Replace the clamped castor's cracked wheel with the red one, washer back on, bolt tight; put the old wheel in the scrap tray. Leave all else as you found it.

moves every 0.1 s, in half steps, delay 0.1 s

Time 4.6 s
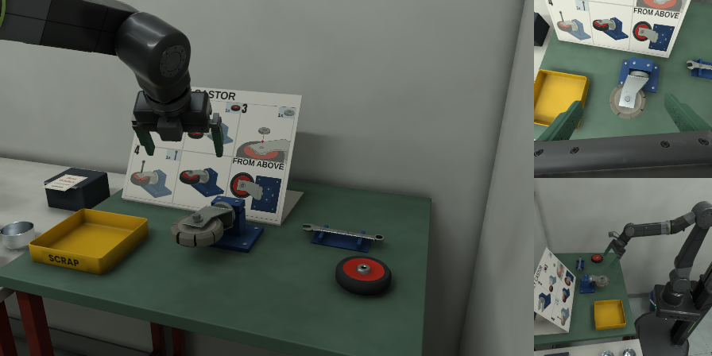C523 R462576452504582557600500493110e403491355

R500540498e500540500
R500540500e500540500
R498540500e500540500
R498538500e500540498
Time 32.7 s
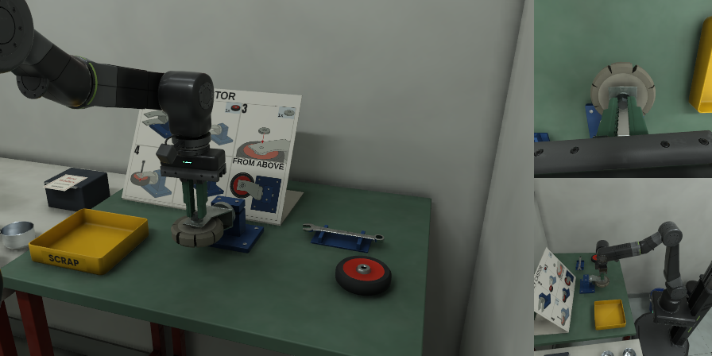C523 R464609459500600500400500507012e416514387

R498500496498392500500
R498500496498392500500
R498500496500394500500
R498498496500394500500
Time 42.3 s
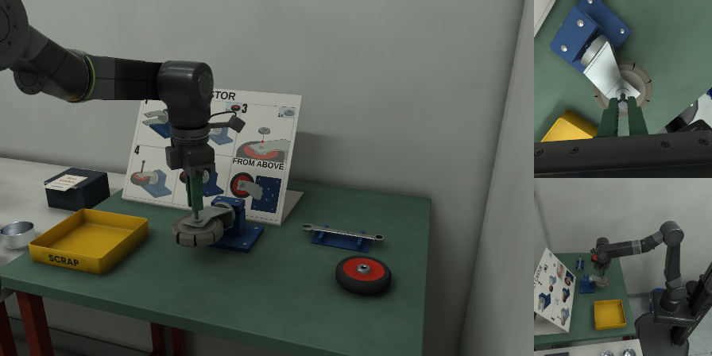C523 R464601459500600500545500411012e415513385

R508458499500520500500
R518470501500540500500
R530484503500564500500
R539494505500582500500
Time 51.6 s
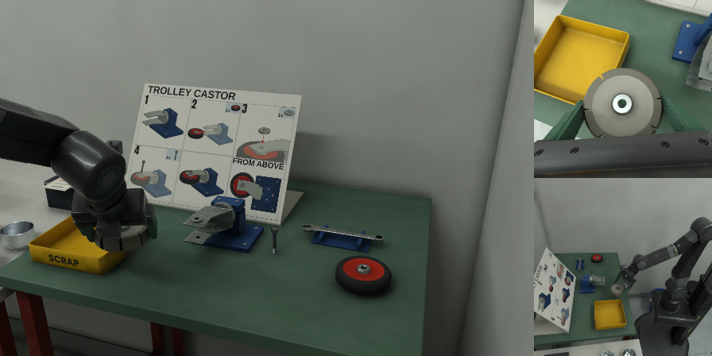C523 R427611452492580559599500513099e400506351

R399480609502478502500
R412482596502480502500
R449488558502488502500
R484494521
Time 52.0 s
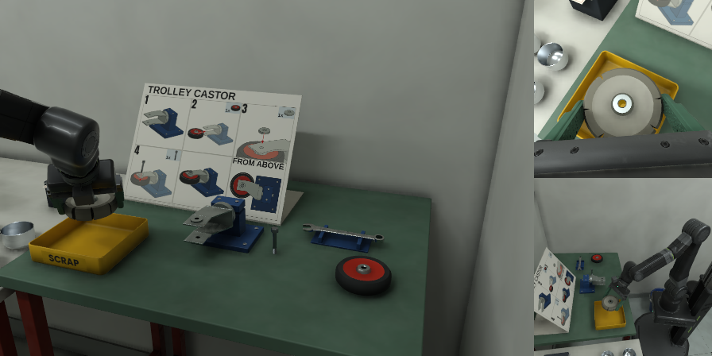C523 R409608471484580558596500526099e401507363

hold
hold
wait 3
R502498500
hold
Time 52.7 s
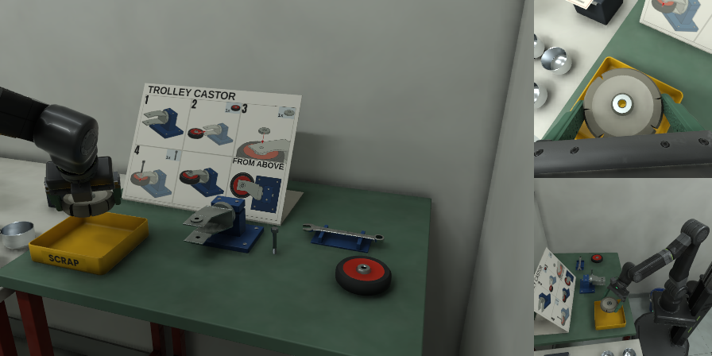C523 R409608472484580558596500526099e401507363

R502498500
hold
hold
R496528496502498500500
R490556497
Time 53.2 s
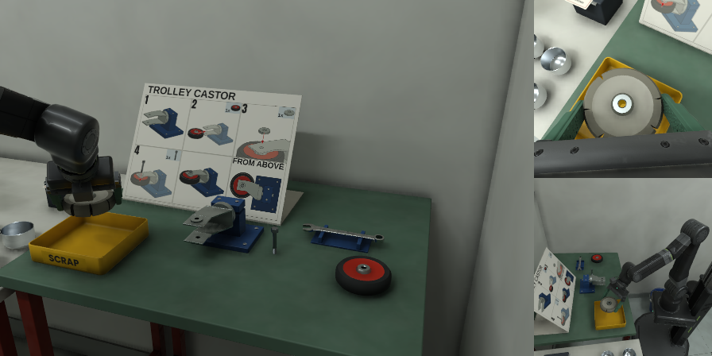C523 R409610472484579558596500527099e401508365

R492568497500500500500
R496564498
R500552498
R500538498
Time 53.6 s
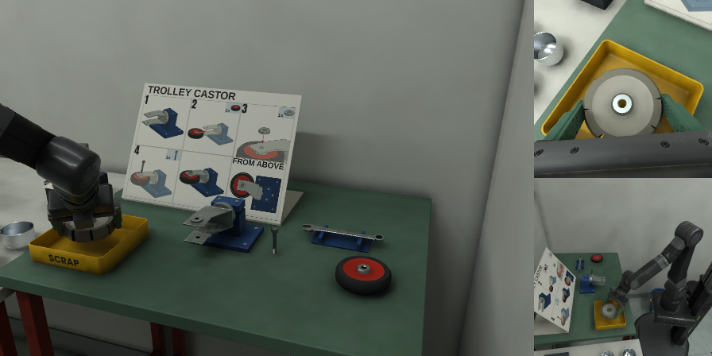C523 R408624472484580558596500527099e401509375

R500528496
R500522496
R502510498
hold
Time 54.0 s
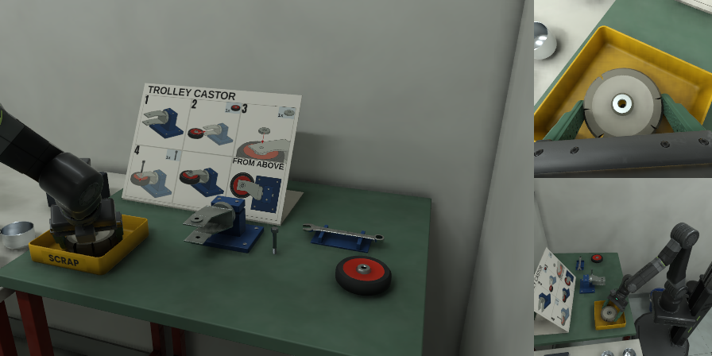C523 R408629472484579558596500527099e401511379

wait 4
R498498498
hold
hold
hold
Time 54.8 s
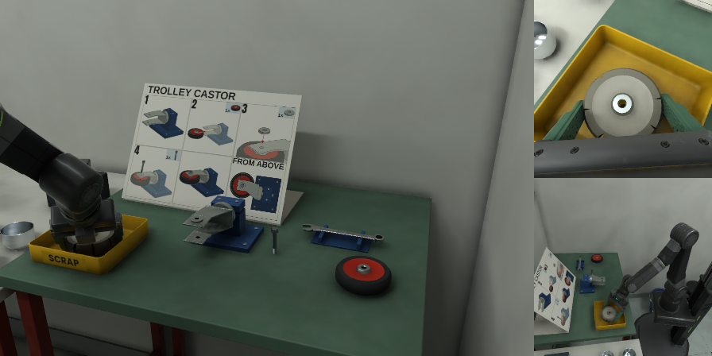C523 R407629471484580558596500527099e401511379

R500500498500500500511
hold
hold
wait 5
R500460500
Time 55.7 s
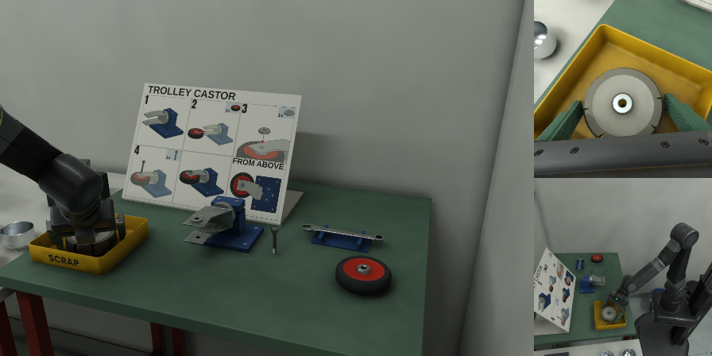C523 R407629471484580558596500527110e401511379

R504422498
R517410491500504500500
R537420487498508500500
R566432478496512500500
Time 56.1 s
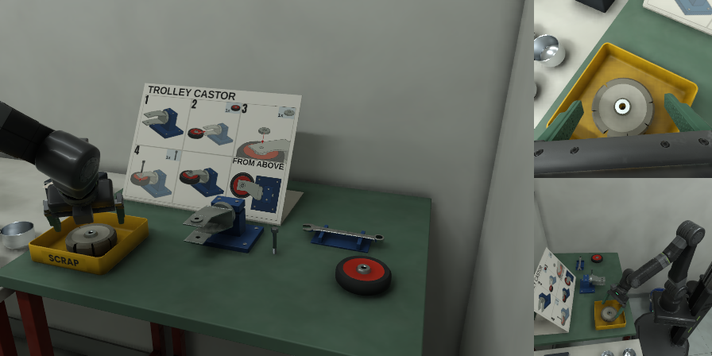C523 R410614470485580558597500525110e401508365

R590444470496516500500
R604450467496518500500
R609452465494520499500
R609460465494520499500
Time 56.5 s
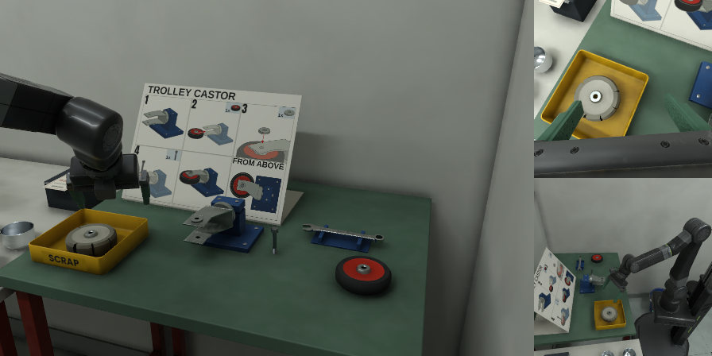C523 R430602464491582557599501514110e402507357

R607468465496520500500
R609478465496520500500
R613488464496520498500
R618500466498522498500
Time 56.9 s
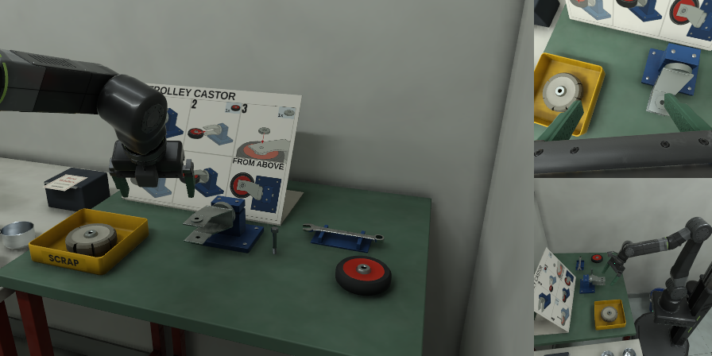C523 R453595456499583555600502499110e404507357

R620508466498522498500
R621520464498522498500
R623530464498524498500
R622536466498524498500
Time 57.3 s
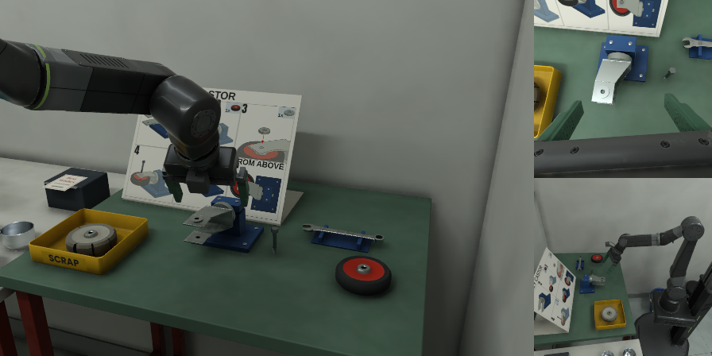C523 R479598448508584553598501482110e412508364

R620540468500522498500
R620542468500522498500
R620542466500522498500
R618540466502522498500
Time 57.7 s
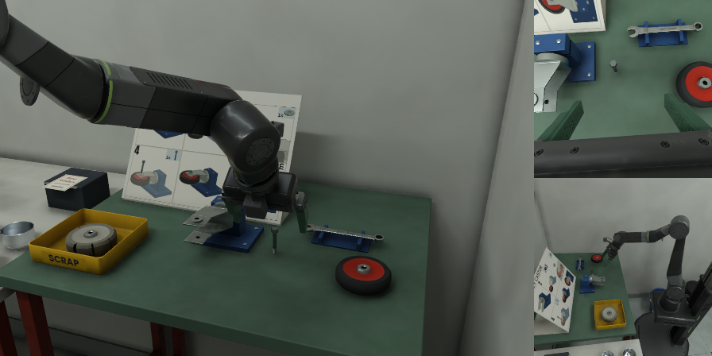C523 R506606441517584551594501466110e427512371

R618540466502522496500
R618540466502520496500
R610538469502520498500
R569524480502514498500
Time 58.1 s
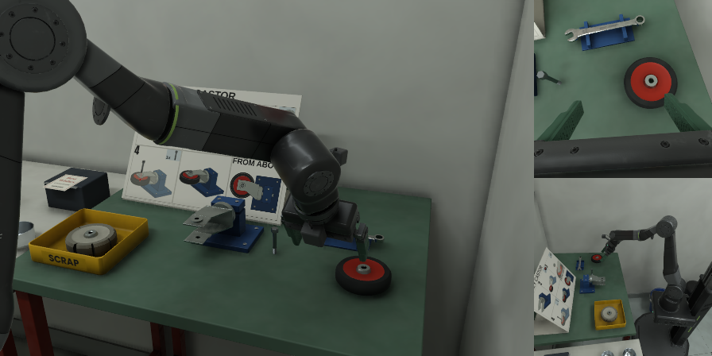C523 R531615433526584548588501452110e443519376

R521508492
hold
hold
hold
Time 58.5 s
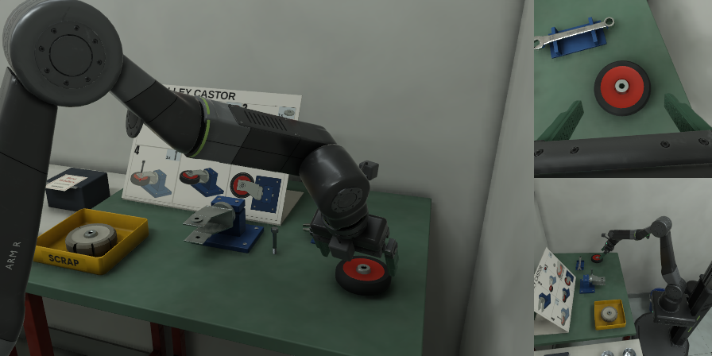C523 R537617431529583548586500449110e445520376

hold
hold
R496500502
hold
hold
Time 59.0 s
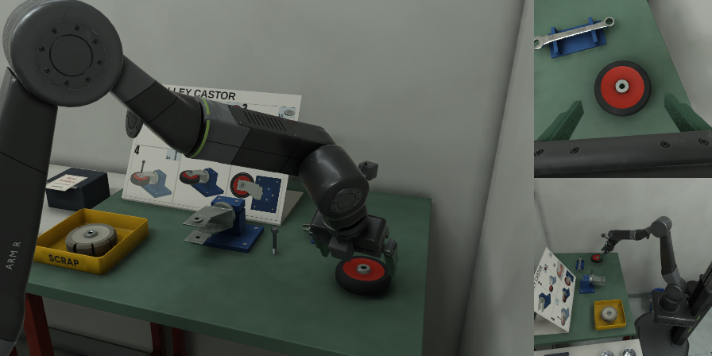C523 R537617432529583548586500448110e445520377

hold
R503514510
R510530519
R512536523
R510534521
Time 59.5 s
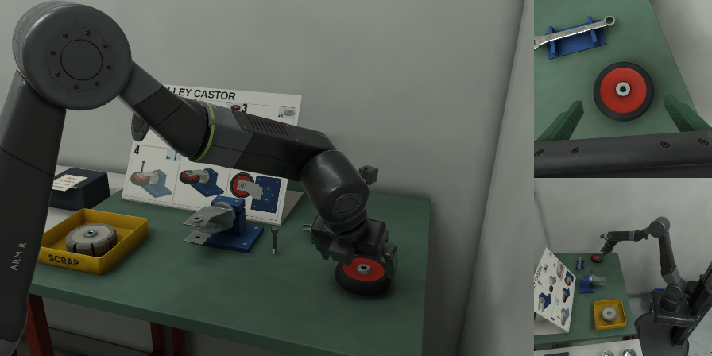C523 R539622435528583548586500449110e449523380

R509528517
R507524513
R505522512
R505518512
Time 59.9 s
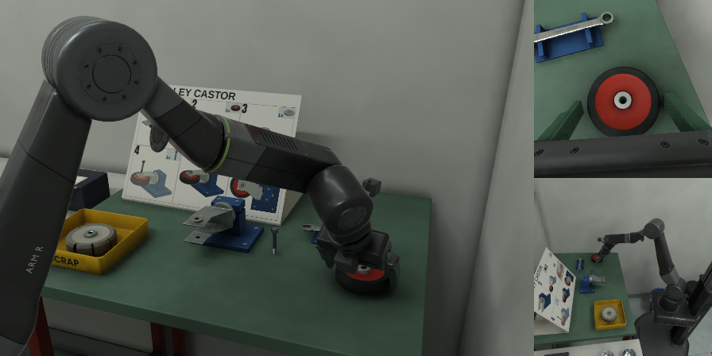C523 R541628438528583548586500449110e453526383

R503510508
hold
hold
hold
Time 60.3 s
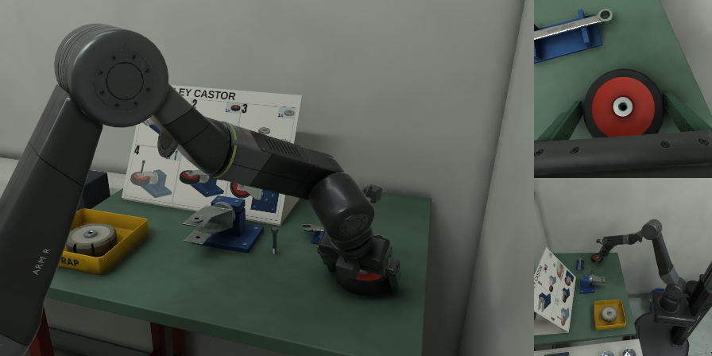C523 R542631440529583548586500448110e454527384

hold
hold
R498496498
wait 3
R498498500500500500460
R498498500500500500460
R498498498500500500460
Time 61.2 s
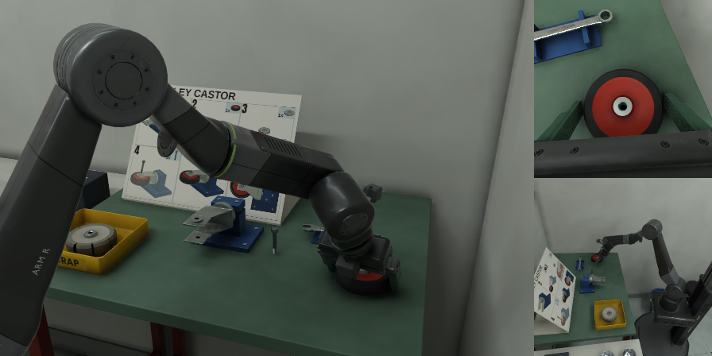C523 R542630440529583548586500448110e454527384

hold
R498498500500500500460
R498498500500500500490
R498498500500500500490
R498498500500500498490
hold
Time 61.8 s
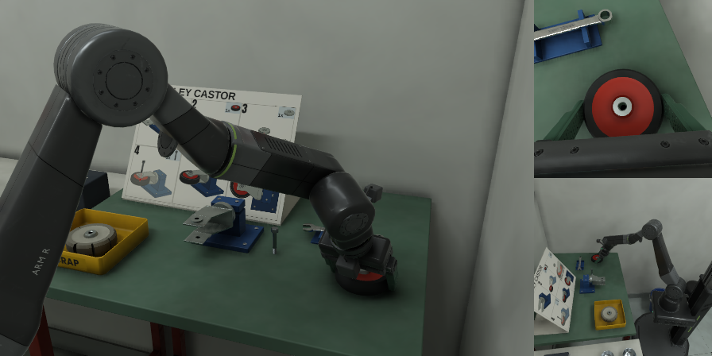C523 R542630440528583548586500448099e454527384

hold
hold
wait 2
R496466498
R490434499500498500500
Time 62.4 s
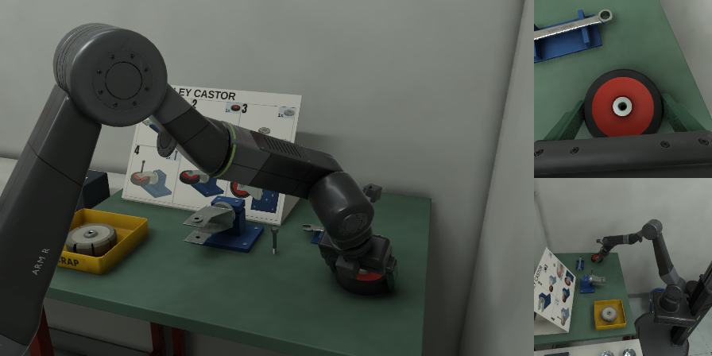C523 R542628440529583547586500448099e453526383

R474430496500496500500
R457450494500494500500
R435472491500490500500
R415486491498486500500
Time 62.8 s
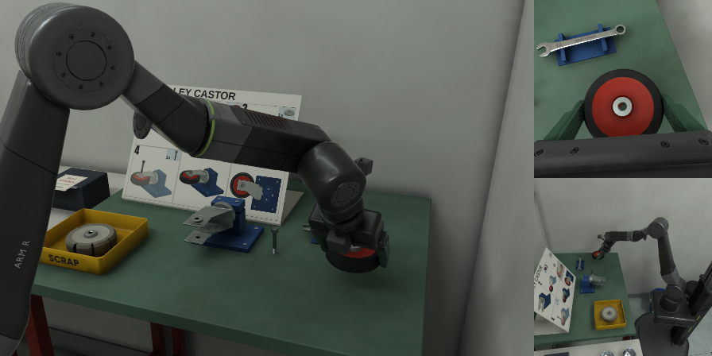C523 R533617439526583549588500453099e444520379

R405496488498484500500
R401498488500484502500
R401500488500484502500
R397498489498484502500
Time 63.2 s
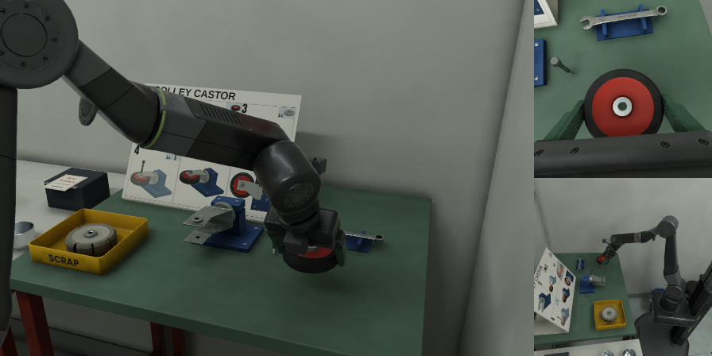C523 R512617436520584551593500463099e431514373

R386498485498482500500
R374498484500480500500
R370500487502480502500
R375500488502480502500
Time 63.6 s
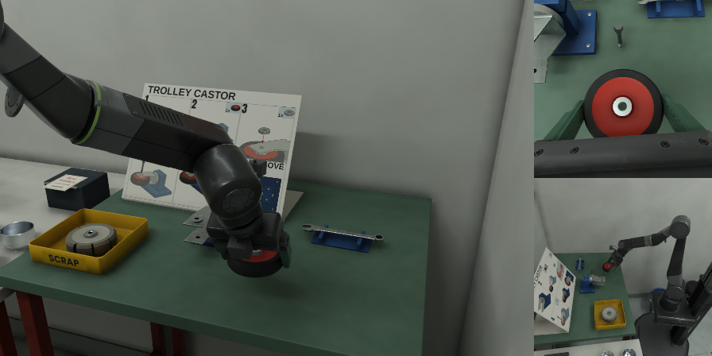C523 R486617434513584553597500477099e416509365

R389500493500480500500
R405498498500484500500
R426498502502488502500
R444498507502490502500
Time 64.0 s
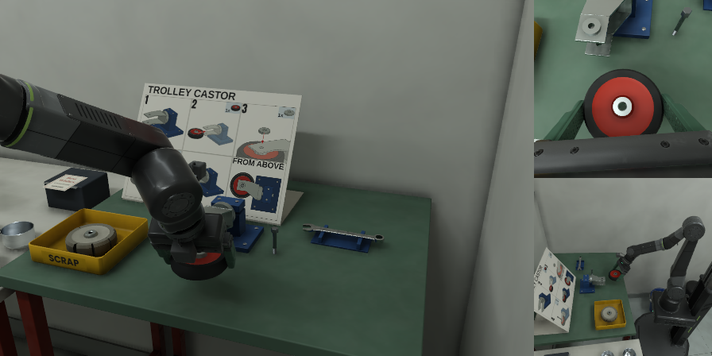C523 R465617433507583555599500489099e406507357

R455498518500492500500
R462498531500492500500
R479498542
R498498548
